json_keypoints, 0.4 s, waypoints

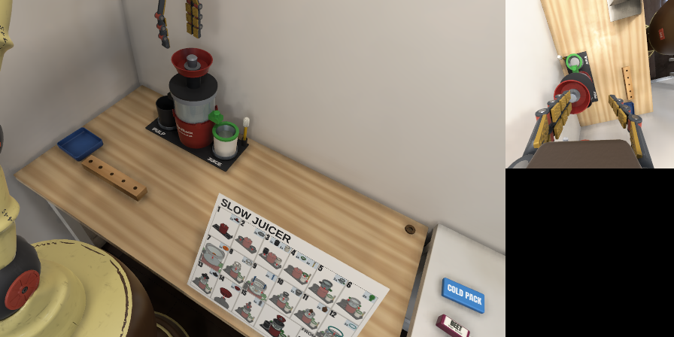R 688 66 453, 1 0 -100, -94 35 -1, 80. Base. Camera 8 -369 904, 61 17 -78, 37 -92 9
{"arm": {"points": [686.9, 66.5, 573.2, 735.1, 48.9, 453.8, 641.4, 83.7, 452.7]}, "base": [0.0, 0.0, 0.000]}

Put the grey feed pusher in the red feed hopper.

{"done": true}
